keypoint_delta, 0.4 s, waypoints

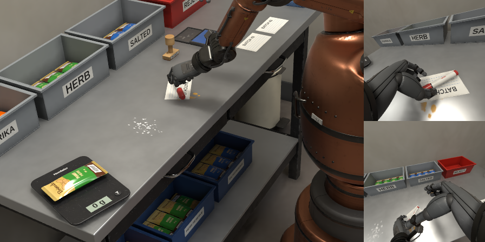R 16 681 1646, -63 67 -39, -35 20 91, 81, tips 13 -10 103, 18 89 104, 3 90 105, -11 90 102. L -62 925 1598, -12 84 54, 98 0 22, 25, tips 13 -13 104, 13 -66 105, 6 -37 61, -8 -33 55. Camera 974, -3 56 83, 100 6 0

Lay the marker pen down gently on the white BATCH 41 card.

R500500499501500501501500501 L540449435505499501496499500t500503500i500498500m500500502r500500501
